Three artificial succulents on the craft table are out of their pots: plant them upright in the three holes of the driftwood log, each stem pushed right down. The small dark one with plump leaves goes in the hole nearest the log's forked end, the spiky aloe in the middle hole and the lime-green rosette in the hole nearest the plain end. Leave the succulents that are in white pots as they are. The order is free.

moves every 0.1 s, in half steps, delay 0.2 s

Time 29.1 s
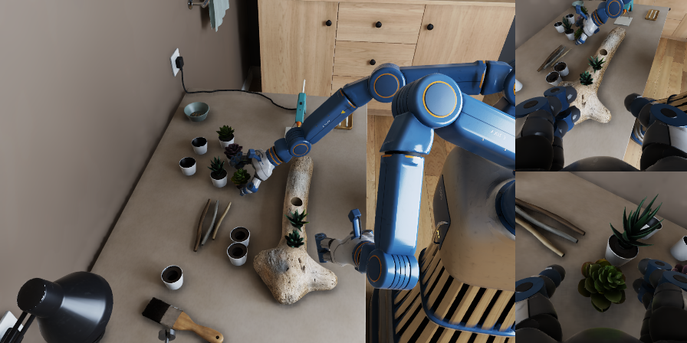C544 R477745494417554490477482596087t500444616i515554618m485554618e582666502 L540702397473560575595504531056t500540616i516462617m485461617e574620412

R500500500500504500500
R500502500500506500500t500503500i500498500m500498500
Rt500509500i500492500m500492500
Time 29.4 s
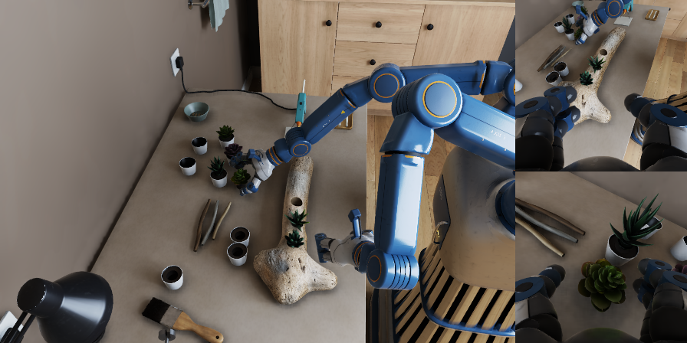C544 R477745495417554490477482596087t500444616i515554618m485554618e582666502 L540702397473560575595504531056t500540616i516462617m485461617e574620412

Rt500513500i500489500m500489500
Rt500512500i500489500m500489500
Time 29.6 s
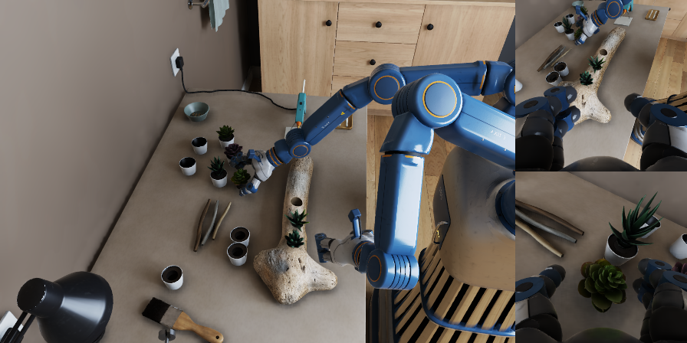C544 R477745494416554492479482596086t500445616i515554618m485554618e582666500 L540702397473560575595504531056t500540616i516462617m485461617e574620412

R502498500t500512500i500489500m500489500
Rt500512500i500488500m500488500
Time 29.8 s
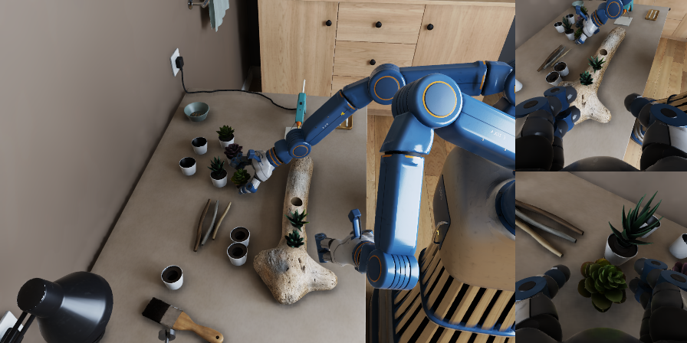C544 R477745495416554492479482596072t500452616i515547618m485547618e582666500 L540702397473560575595504531056t500540616i516462617m485461617e574620412

Rt500512500i500488500m500488500
Rt500508500
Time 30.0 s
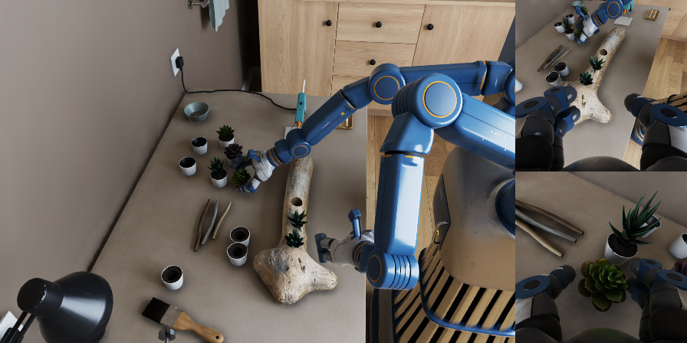C544 R477745494416554492479482596061t500458616i515542618m485542618e582666500 L540702397473560575595504531056t500540616i516462617m485461617e574620412

Rt500502499i500499499m500498499
Ri500501499m500497498
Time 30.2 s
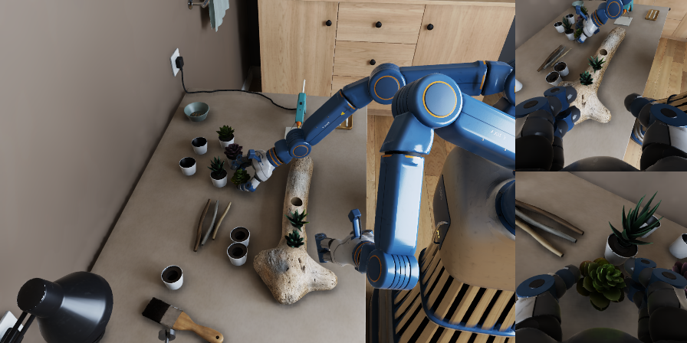C544 R477745494416554492479482596050t500464616i515535618m485537618e582665500 L540702397473560575595504531056t500540616i516462617m485461617e574620412

hold
Rt500505499i500498500m501494499
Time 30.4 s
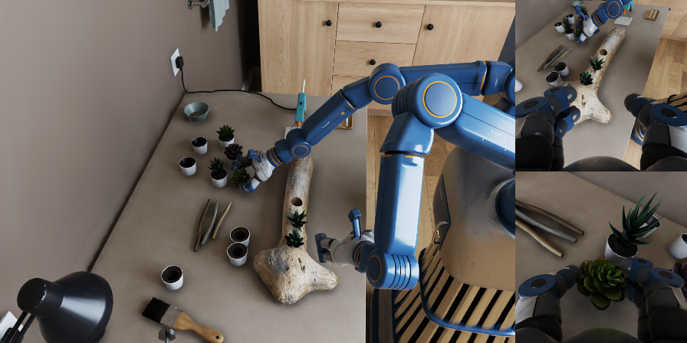C544 R477745494416554492479482596049t500464616i515534617m485538618e582665500 L540702397473560575595504531056t500540616i516462617m485461617e574620412

hold
hold
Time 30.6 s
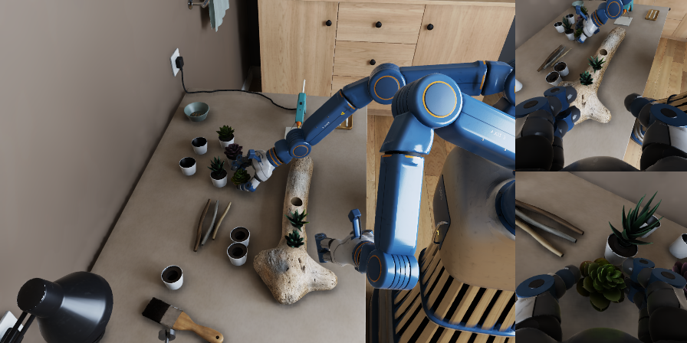C544 R477745494416554492479482596050t500463616i515535617m484537617e582665500 L540702397473560575595504531056t500540616i516462617m485461617e574620412

hold
R503480497
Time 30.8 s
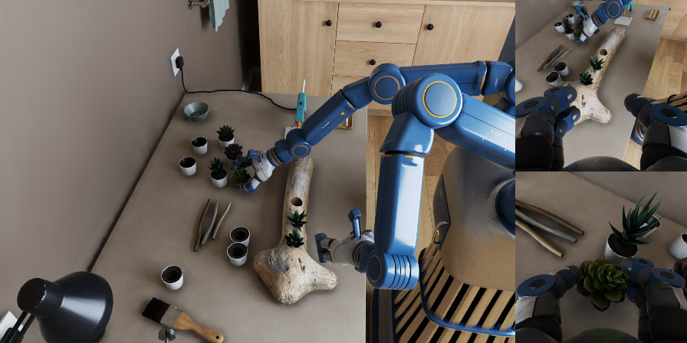C544 R477745494416554492479482596048t500465616i515533617m484538618e582665500 L540702397473560575595504531056t500540616i516462617m485461617e574620412

R505460497
R507440496500488500500
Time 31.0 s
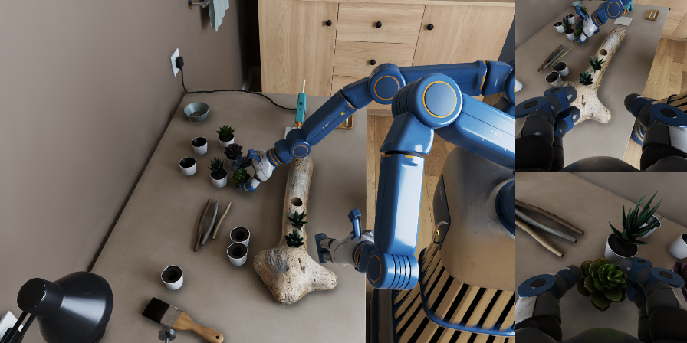C544 R477745494416554492479483596047t500465616i515532617m484538618e582665500 L540702397473560575595504531056t500540616i516462617m485461617e574620412

R513434493500476500500
R517432492500470500500
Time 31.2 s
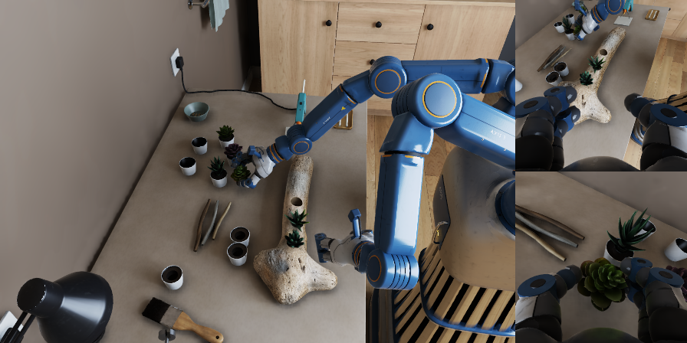C544 R478739494417554491478482596047t500465616i515532617m484538618e581660500 L540702397473560575595504531056t500540616i516462617m485461617e574620412

R521434485500468500500
R534442477500466500500
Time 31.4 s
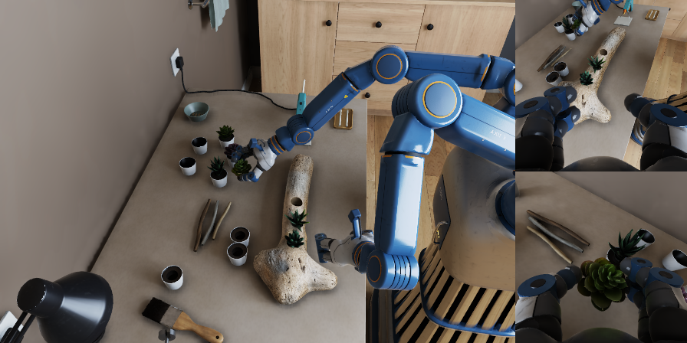C544 R479732493418554482468482593047t500465616i515532617m484538618e583654506 L540702397473560575595504531056t500540616i516462617m485461617e574620412

R550456467500464500500
R561470464499464502500e559562590
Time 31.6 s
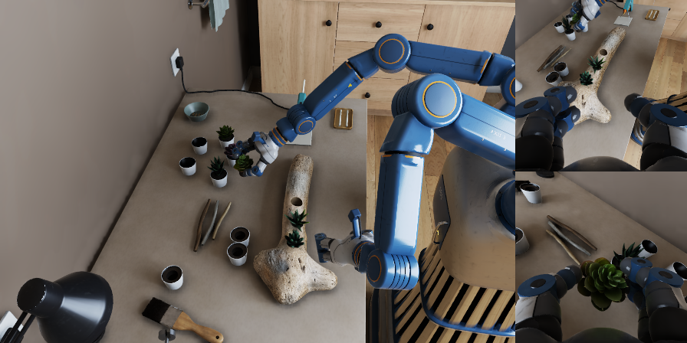C544 R482725490421555472457482588047t500465616i515532617m484538618e587652516 L540702397473560575595504531056t500540616i516462617m485461617e574620412

R566484457499462502500
R568494450500462502500
